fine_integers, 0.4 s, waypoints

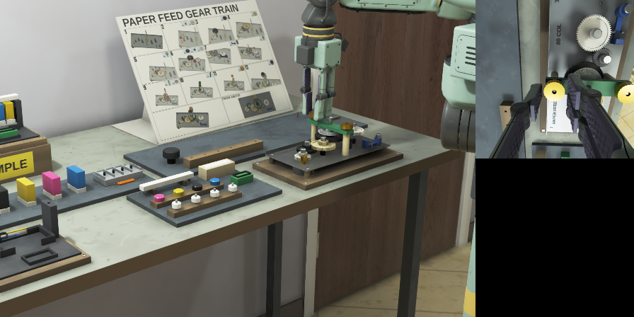R 608 8 109, 0 0 -100, -100 -4 0, 31. Base. Camera -505 1156 570, 72 -61 -34, -64 -77 1
60816,750,10897,-22621,21789,-1,3111,0,0,0

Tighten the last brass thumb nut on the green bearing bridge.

60919,704,10925,-29655,10387,61,3114,8,-9,-2
